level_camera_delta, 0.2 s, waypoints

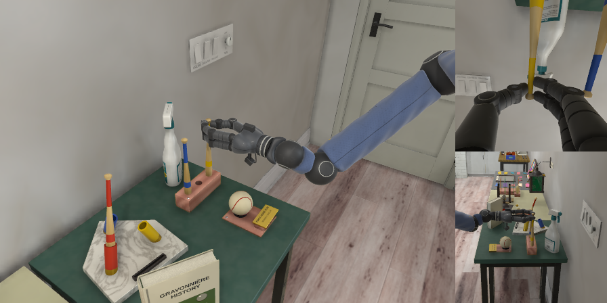R -47 521 904, -82 1 57, -57 0 -82, 6, tips 0 -15 176, 15 11 178, -15 15 178. Base. Camera 758, 1 56 83, 100 -1 0

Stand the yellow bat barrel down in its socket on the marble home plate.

R499463498500499500494t500524488i500482492m500482493 B500500500
